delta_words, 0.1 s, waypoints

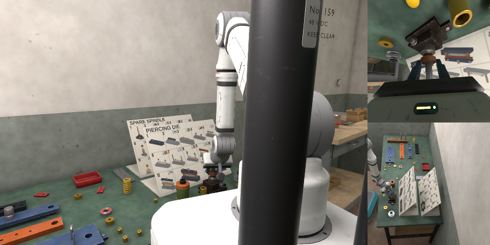R 128 373 911, -6 71 70, -100 0 -8, 39. Base. Camera 462, 0 18 98, 100 0 0

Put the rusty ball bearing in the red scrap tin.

R up 10 tipaway 0 close 38 B500500500
